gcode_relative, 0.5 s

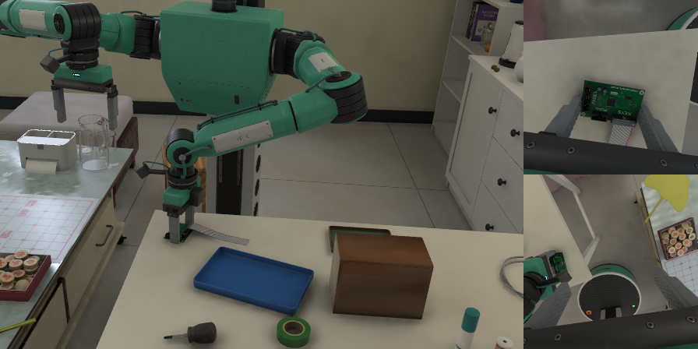R 632 -127 272, 0 0 -100, 0 -100 0, 110. L 591 73 13, 0 -1 -100, -100 5 0, 74. Camera 1651 480 717, -88 -19 -44, -23 97 5

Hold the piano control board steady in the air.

T1 G91 G1 X-0.4 Y8.5 Z-9.5 A6.6 B-0.7 C-0.5 S66.7
T2 G91 G1 X-0.2 Y0.6 Z19.8 A0.0 B0.0 C0.0 S63.9
